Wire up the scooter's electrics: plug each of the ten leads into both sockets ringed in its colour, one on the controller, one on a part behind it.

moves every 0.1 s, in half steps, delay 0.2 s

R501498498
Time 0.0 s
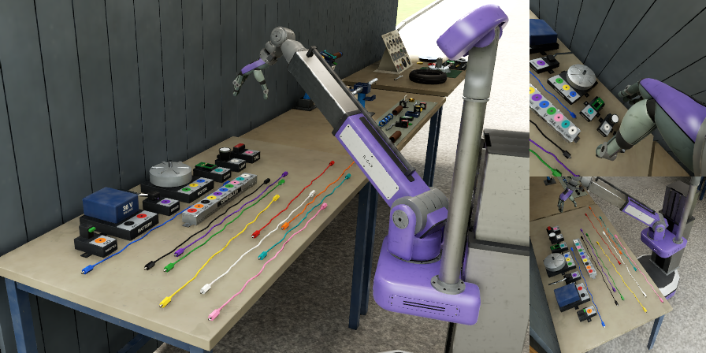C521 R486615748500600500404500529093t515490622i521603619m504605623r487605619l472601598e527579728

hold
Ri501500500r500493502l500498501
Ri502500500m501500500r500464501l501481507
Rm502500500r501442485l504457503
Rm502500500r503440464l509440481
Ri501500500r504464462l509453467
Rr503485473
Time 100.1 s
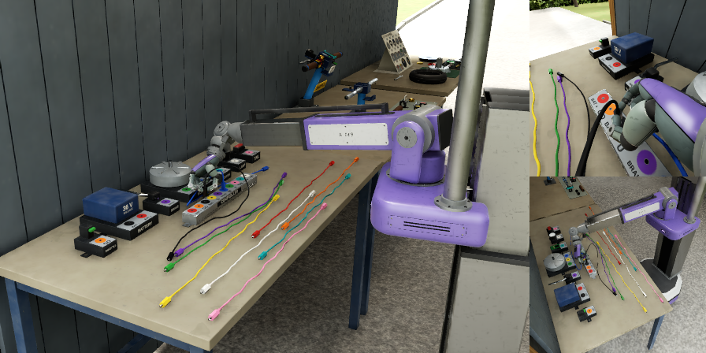C521 R451683682523577440403514480000t518535605i519559604m507532570r492529563l483531556e486638706

R502512501
R503512500
R504508498
R504504501
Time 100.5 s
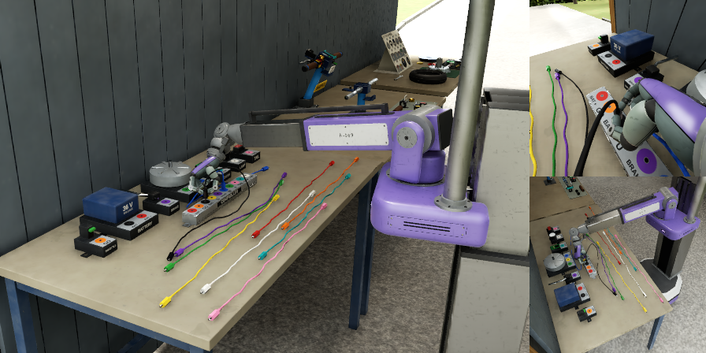C521 R451685683524578442403515480000t518535605i519559604m507532570r492529563l483531556e486639705

R503504502t501513493i502489494l501500502
R499504502t501515491i502487492
R496504499t501517490i503485491
R495504496t501519488i502484489
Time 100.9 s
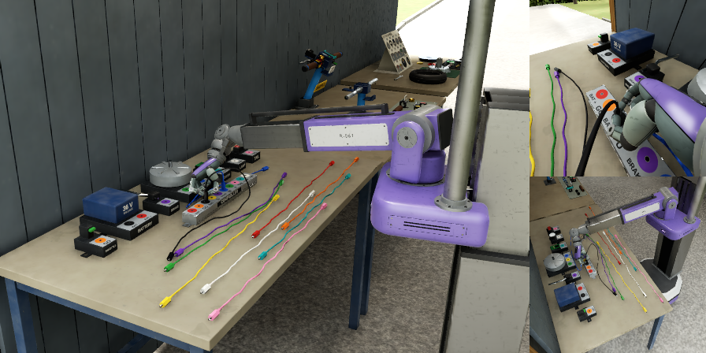C521 R452686683524578442403514480000t518535605i519559604m507532570r492529563l483531556e486640706

R499504494t502521486i502482487
R504506495t502523484i504481486
R505506496
hold
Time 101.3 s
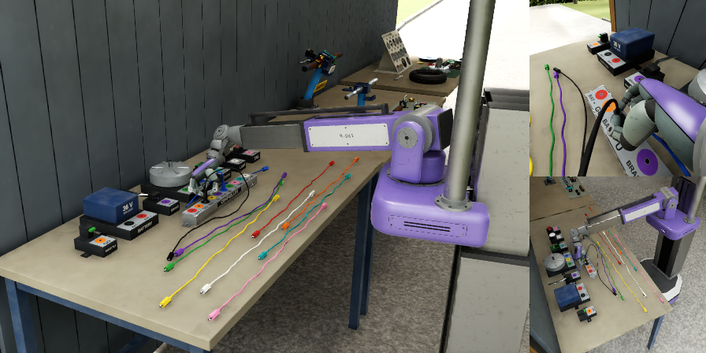C521 R451687683524578442403515480000t519535605i520558603m507532570r492529563l483531556e485640705

hold
hold
hold
R503510500t503526481i505479484
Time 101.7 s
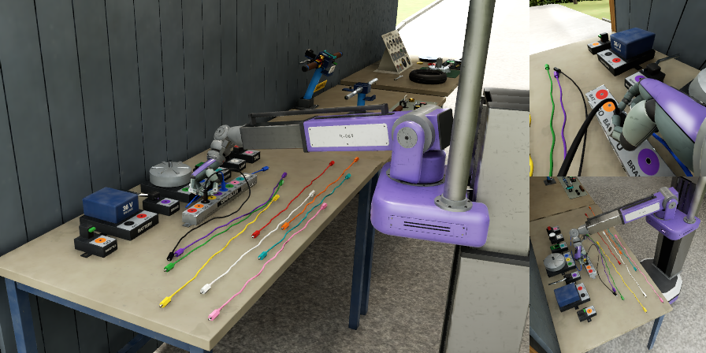C521 R451687682523578442403514480000t519535605i519558603m507532570r492529563l483531556e486640705

R502516501t503529477i506477480
R502520501t503529476
R503520500i506477480
R504524498
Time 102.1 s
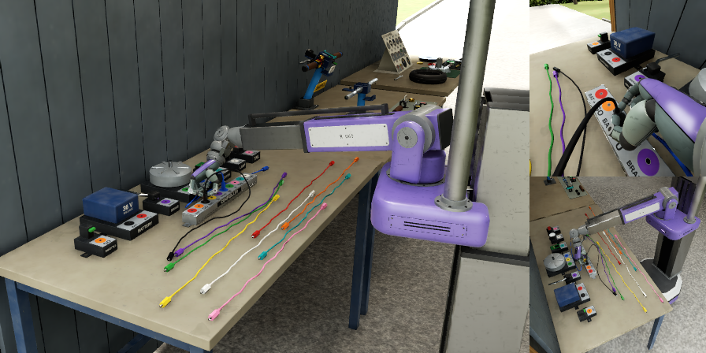C521 R451688683523578442403514480000t520535605i519557602m507532570r492529563l483531556e485641705

R507526498
hold
hold
R504518498
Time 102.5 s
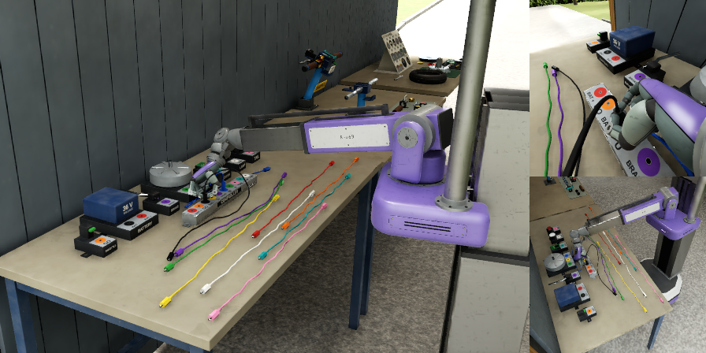C521 R451689683523578442403514480000t521536604i520558601m507532570r492529563l483531556e485643706

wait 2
R504510498
R504502498
R503494500500500500500
R503488500
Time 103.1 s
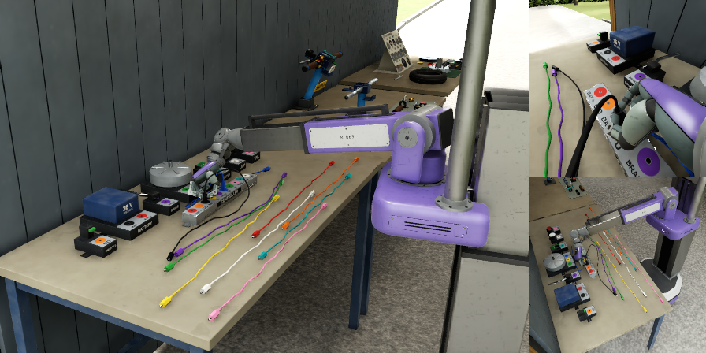C521 R451689683523578442403514480000t522536604i520558601m507532570r492529563l483531556e485643706

R501488498
Rt501526478i505477482l501500500
Rt502528475i506476479
hold
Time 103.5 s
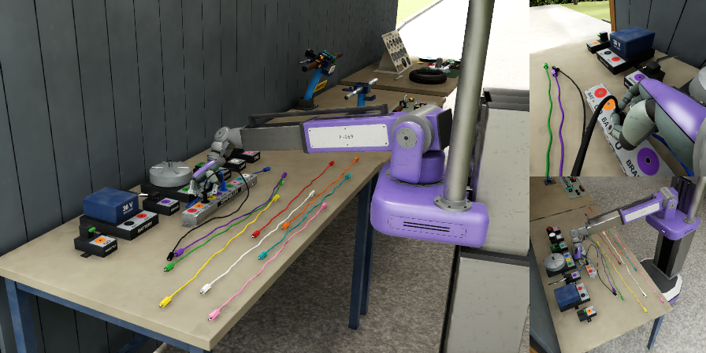C521 R451688683523578442403514480000t520537605i519559603m507532570r492529563l483531556e486642705

hold
R502500501i506475478l500500501
R503506500t502523483i505481485m500500503r499500503l500501504
R503508500t500507493i501495496m500501506l500500505
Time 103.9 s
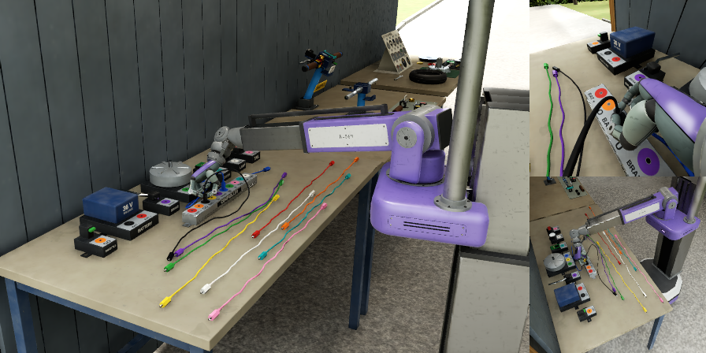C521 R451688683523578442403514480000t519537605i519559603m507532570r492529563l483531556e486641705

R502504501t499493499i499508502m500503513r499501508l500500510
R502498504t497490499i498511503m500502509l500501507
R501490508t496489500i498511503r500501504l500501505
R499472517t499494500i499505501m499501503r500501503
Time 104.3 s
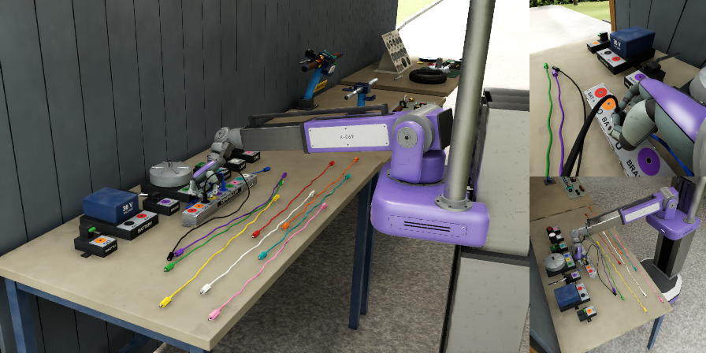C521 R451689683523578442403513480000t520535604i519560603m507533577r492529568l482530561e486642705

R498456526t500499500i500501500m499501503r500501503l500501502
R498440532t501501500i500499500m500501503r500501503l500501502
R502428534503502500500m500501503r500501503l500501502
R510428536510502500500m500501503r500501503l500501504
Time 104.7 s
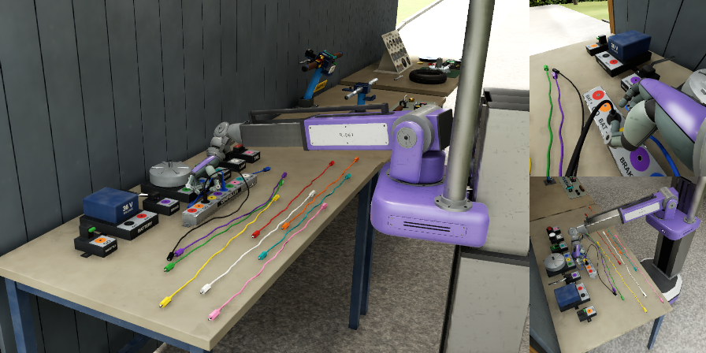C521 R451684686523578442403514480012t517525604i517570606m506535583r491531575l482531566e485638708

R525430540517504501500m500501502r500500503
R541436544526506500500
R555440553533508500500
R570446564543510500500
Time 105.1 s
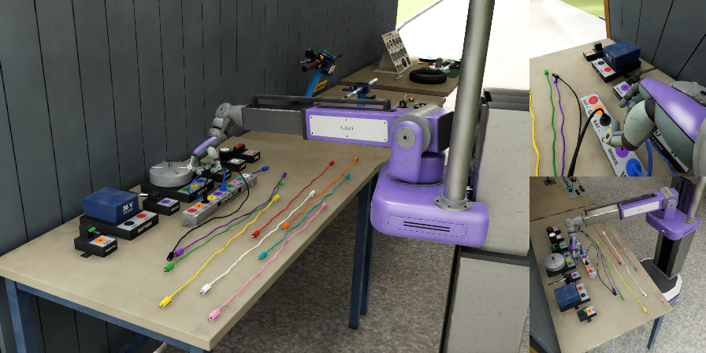C521 R452669694522582447403515483011t517526604i517570606m506536586r491532579l482533570e487623712

R579450571551512499500r500500499
R586458576557514498500
R587468580557514498500r500500499
R588480583558514499500r500500499
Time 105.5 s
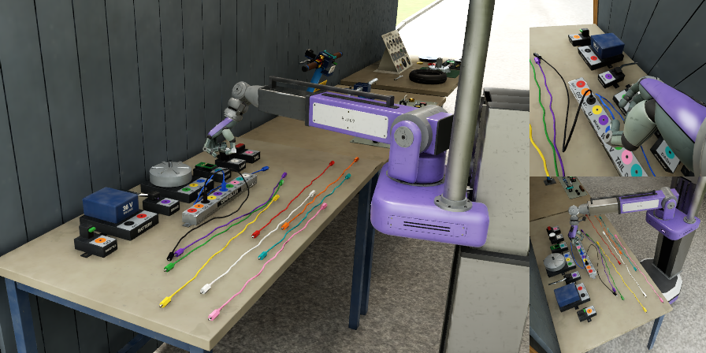C521 R465659708518594472402517495011t517526604i517569606m506536587r491531579l482533570e502607710

R588492583560514498500
R586506579560514498500
R587520580560514498500
R589534581560514498500
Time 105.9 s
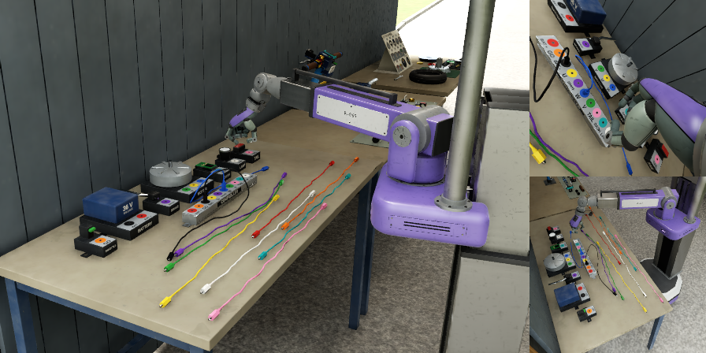C521 R483654727517598510402515512011t517526604i517569606m506536587r491531578l482533570e519601704

R587544580560512498500
R583552576557512498500
R580556574554514499500
R570558564548512499500
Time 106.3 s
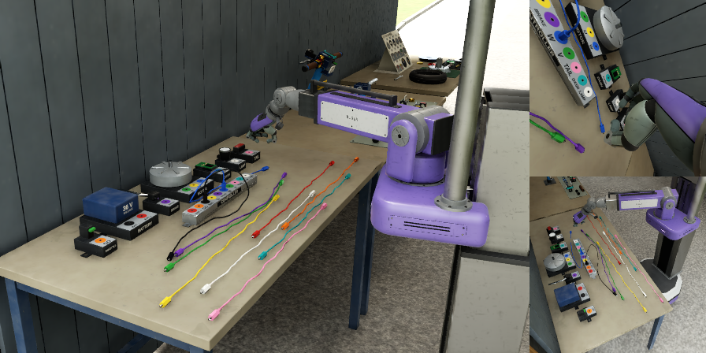C521 R501660746519586547404507527011t517526604i517569606m506536587r491531578l482533570e534611699

R558560552541510499500
R542556537530506498500
R529552525521504499500
R514548511
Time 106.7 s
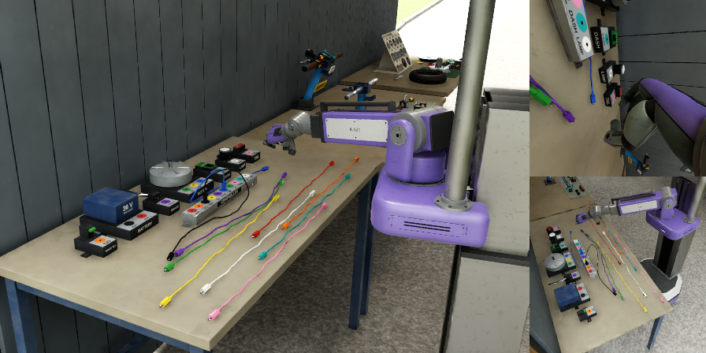C521 R515670761524566571407496536011t517526604i517569606m506536587r491531578l482533570e544630698

R505542504506500499500
R502530501
R502516501
hold
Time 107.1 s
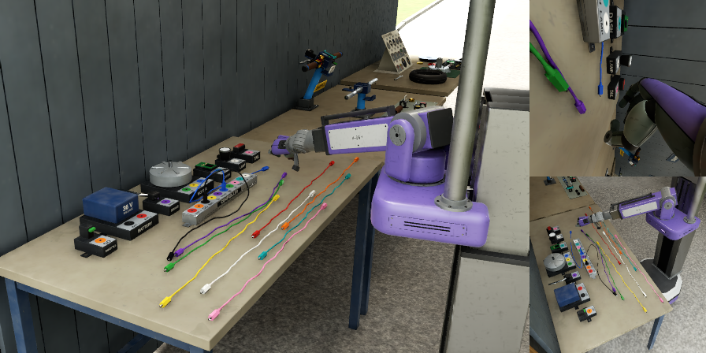C521 R519680764526559576407493537011t517526604i517569606m506536587r491531578l482533570e546641698

hold
hold
R500510500500502500500t500503500i500496499
R500522500t500503499m500500499r500500499l501500500
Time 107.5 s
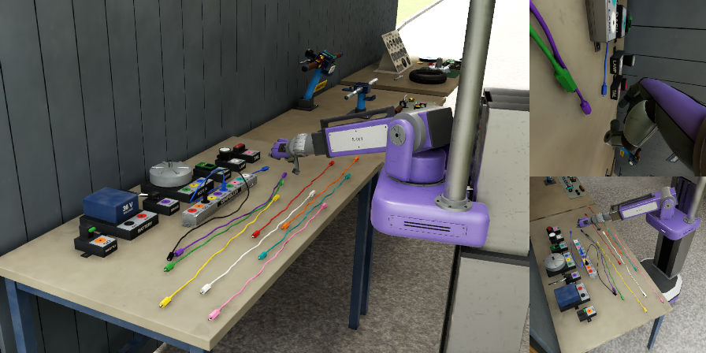C521 R519682765526559577407493537011t517526604i517569606m506536587r491531578l482533570e546643699

R502532501500504500500t501510496i502489495m500499497r500499496l501499498
R502538501500506500500t500501500i500499500m500501500r500500499l500500501
R502544501500506500500t500503499i501496498m499500500r500500499l501500500
R500544500500504500500t499497502i499504502m500501502r500500501l500500502
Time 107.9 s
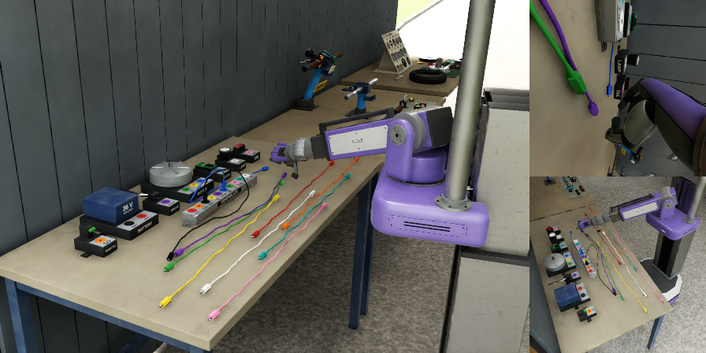C521 R519687765528559576408493539001t518533602i519562603m507535585r492531577l482532569e545647699

R501542498t500498501
R501536498
R501526498
R500516500
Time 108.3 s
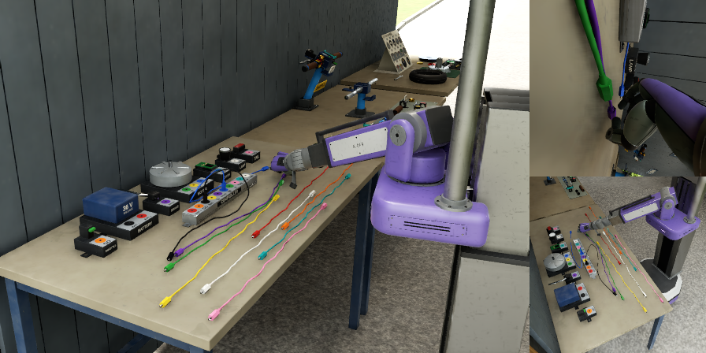C521 R519697765529559576409493541005t517531604i518565605m507537587r492531578l482532571e544654699

R500508500
hold
Rt503499502
Rt504499502
Rt503500502i500499500
Rt503504502i501495500
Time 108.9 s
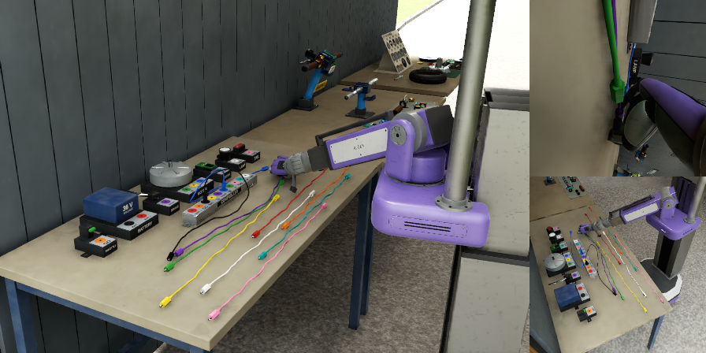C521 R519699765529559575409493541005t515531603i518566605m507537587r492531578l481532571e544657699

hold
Ri501495499
Ri501495498
Ri501495498
Rt502502500i500497499
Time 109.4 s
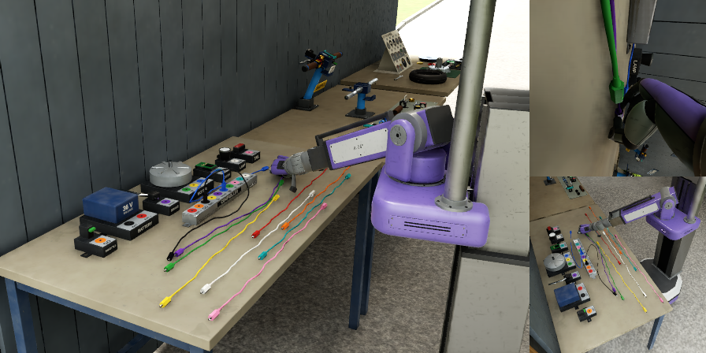C521 R519699765529559575409493541001t515534604i518564605m507537587r492531578l481532571e544657699

Rt503500499m500499499l501500499
Rt503502498i501494497m500498496r500499496l501500497
Rt503505497i502492496m500498496l502499496
Rm500498496r500499496l502499496
R500504500i501492497m500498496r500499496l502500496
R500502500t502505499m500498496r500499496l502500496
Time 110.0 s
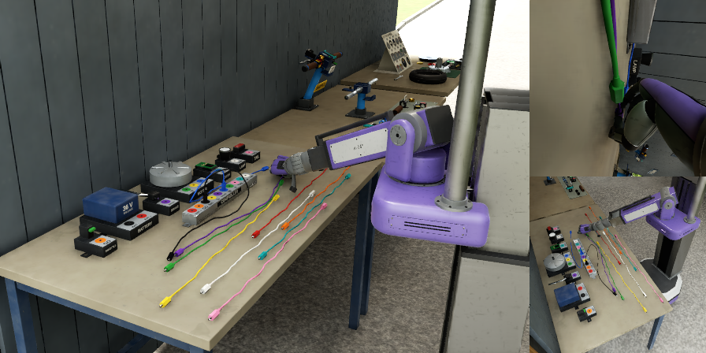C521 R519699765529559575409492541000t516535603i518562604m507535584r492531576l482531568e544657699

Rm500499496r500499496l501499496
R500500500t502506498m500499496r500499496l500499496
R501490498m500499496r500499496l500500497
R501480498m500499496r500499496l500500498
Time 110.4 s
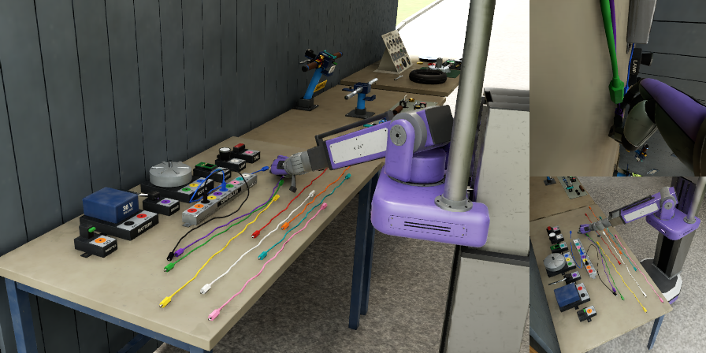C521 R519699765529559575409492541000t516535603i518561604m507533579r492529572l484531562e544657699

R501472498t501505498m500499496r500499496l501500498
R501472498t501503498i501496498m500500497r500500496l500501498
R501482498t500503499i500497499m500501498r500501498l500501500
Rm500501500l500501502
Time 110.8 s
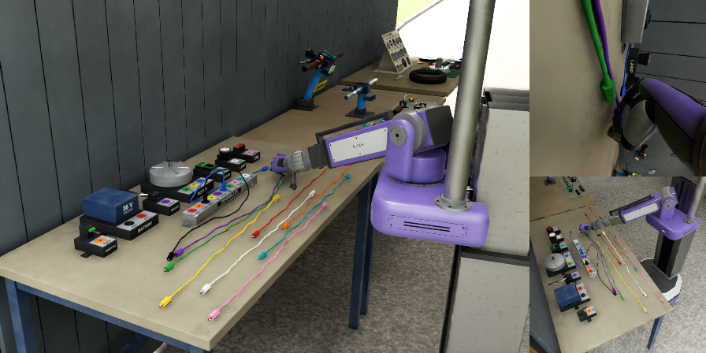C521 R519696765529559575409493541000t517535604i518561604m507532574r492528567l483530559e544655699

Rm500501502l501500503
Rt500503498r499501500
Rt500504498i501495498m500501502l500500503
R500494500t501507496i502492496m500500501l500500502
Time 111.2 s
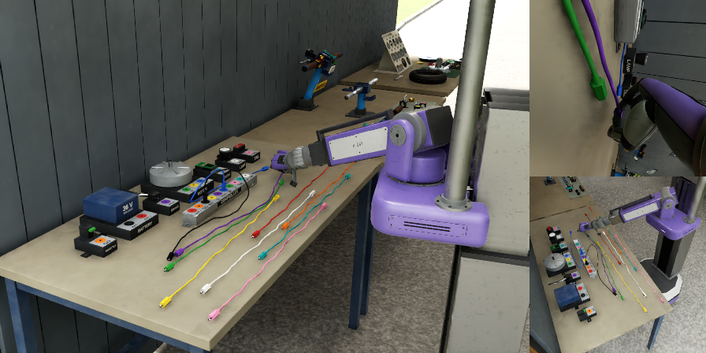C521 R519694765529559575409493541000t517535604i518561605m507533573r492529566l483531559e544653699

R500486500t501510495i502490494m500500499r500500497l501500500
R500476497498502499500m500500497r500500496l501500499
R496468492497504500500t501511494l501500498
R486466479496510502500m500500497r500500497
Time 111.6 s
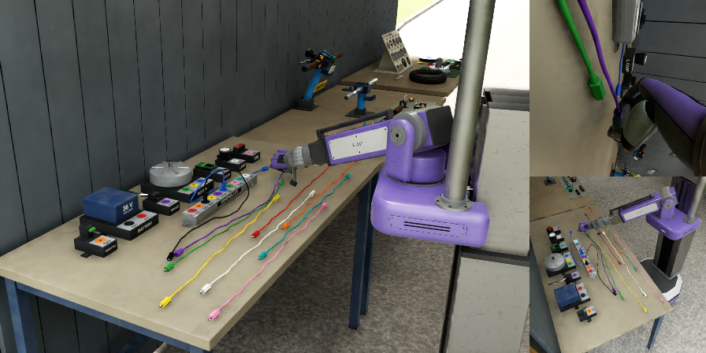C521 R519692765529559575409493541000t517535604i519560604m507533574r492529567l483531560e544652699

R477466467492514504500
R465466450486518505500
R456466439481518505500
R447464424472514506500
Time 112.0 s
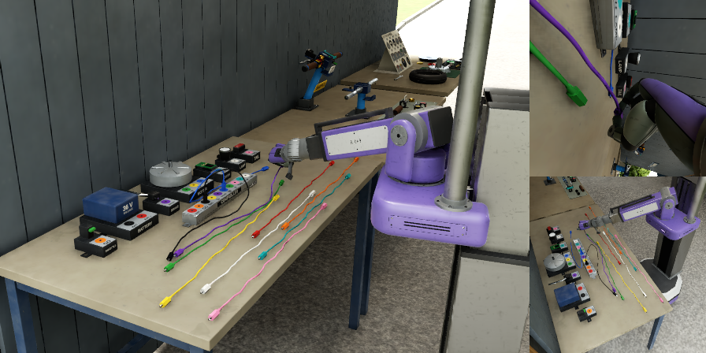C521 R517686760533562571412493547000t517535604i519560604m507533571r492529565l483531557e540645695

R442464415464508510500t501513492i502489494
R438464410454506510500t501515491i503487493
R438464407448504508500t501517489i503485491
R437468408441498508500t502519488i504484490
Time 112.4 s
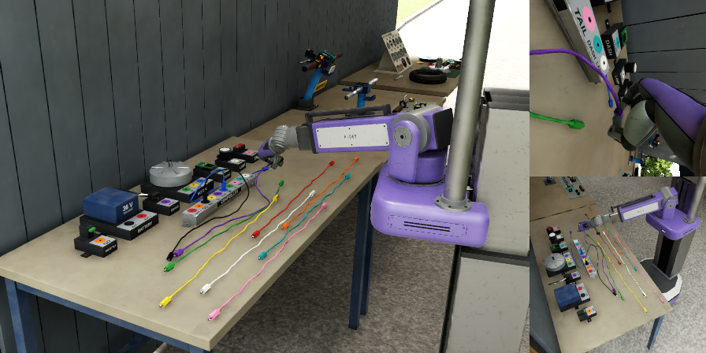C521 R507679745537575555417499556000t517535604i519560604m507533570r492529565l483531557e530633687

R435470407435492508500t503521485i504483488
R435474414433486509500i504482487
R433478416429478511500
R427478421425468513500
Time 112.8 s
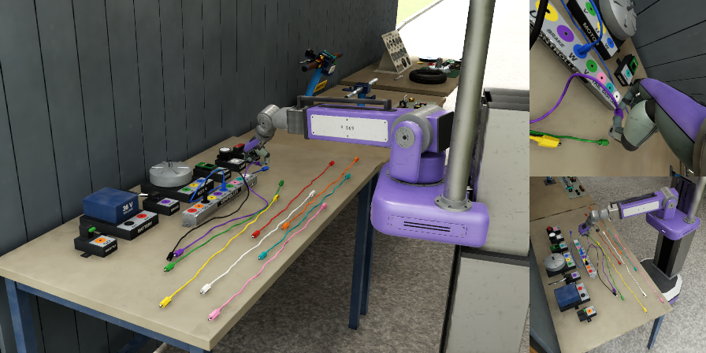C521 R494673723533592521417518552000t516536604i519559604m507533570r492529565l483531557e521618686

R421478429423462514500
R417480447425460518500
R419486468431462520500
R429500491440468522500
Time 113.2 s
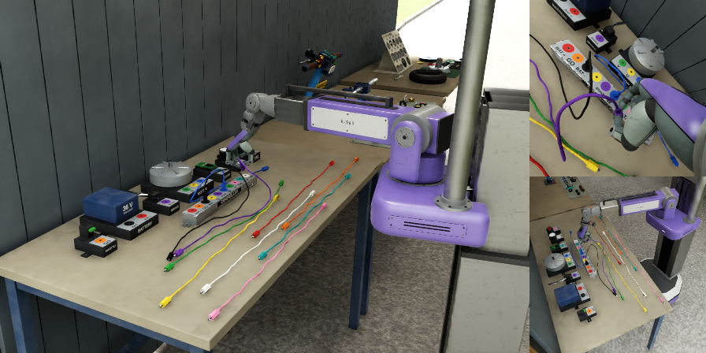C521 R479669704528594478407532520000t516536604i519559604m507533570r492529565l483531557e510612697

R440518506451478521500
R459540514468486516500t503521484i504482488
R477558513480492510500
R491562508489498504500
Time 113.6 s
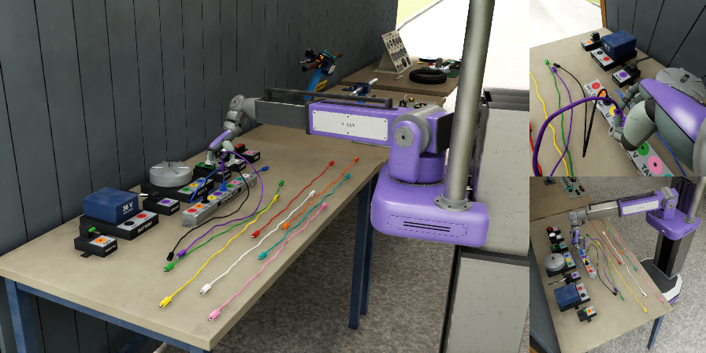C521 R463668698525581447403520485000t516536604i519559604m507533570r492529565l483531557e496621715

R498554503496500502500t504521485i505480486
R502538501
R503524500
Rt502520486i504482487r500500498l501500500
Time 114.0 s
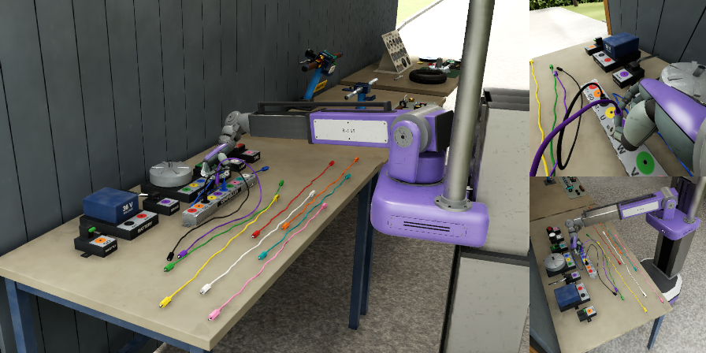C521 R460680700524577440403514480000t517536605i519559604m507533570r492529565l483531557e492635721

Rt503522484i505481485
hold
hold
R502502501496500499500
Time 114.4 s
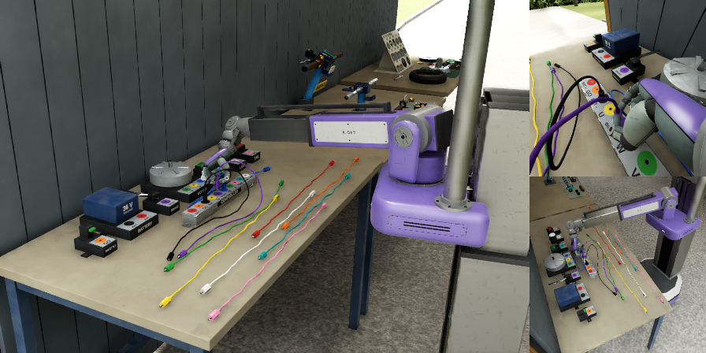C521 R460683700524577441403514480000t518536605i519559604m507533570r493529564l483531557e492638721

R503504502494500498500
R503506502494502498500
R504506501494502498500
R504510501
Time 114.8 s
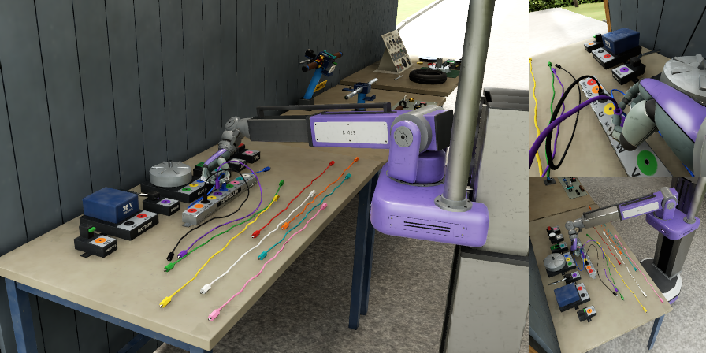C521 R460684700525575439403515479000t519536605i519558603m507533570r493529564l483531557e492639722

R503512500
R504510498498500499500
R506508499
R504506501
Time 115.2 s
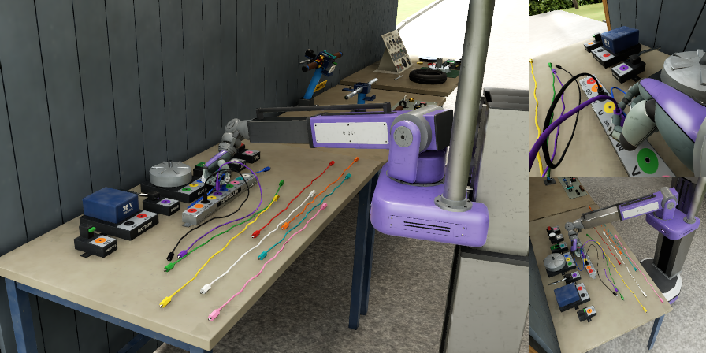C521 R460685700525574437403516479000t519536605i519558603m507532569r493529564l483531557e492641723

R502504501
R500504497
R499504494
R502504494
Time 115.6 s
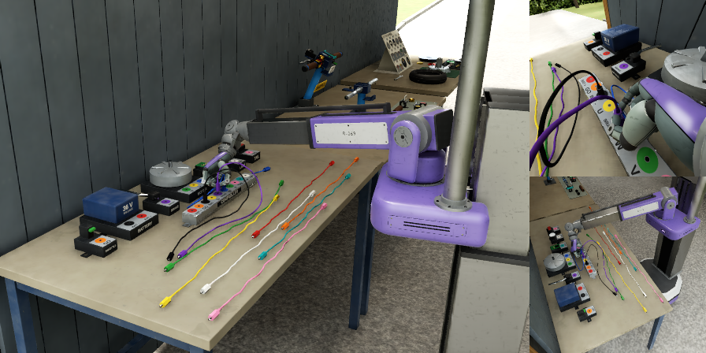C521 R460686701526573437404516479000t519536605i519558603m507532569r493529564l483531557e491642724

R505504496
R505504496
hold
hold
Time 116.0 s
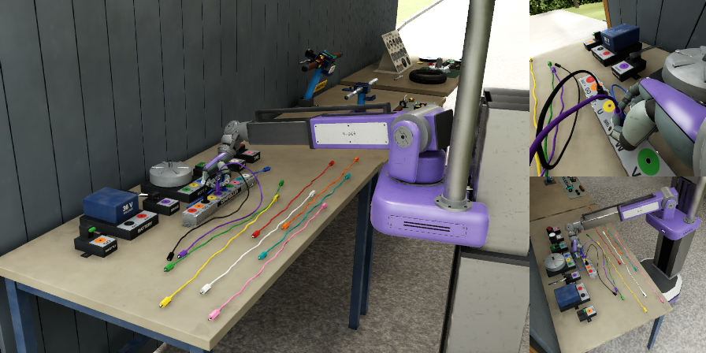C521 R460687700526573437404516479000t519536605i519558603m507532569r493529564l483531557e491642723

hold
R504508498t503527478i506477481r499500499
R503514500t503528477i506476480
R503518500t502529476
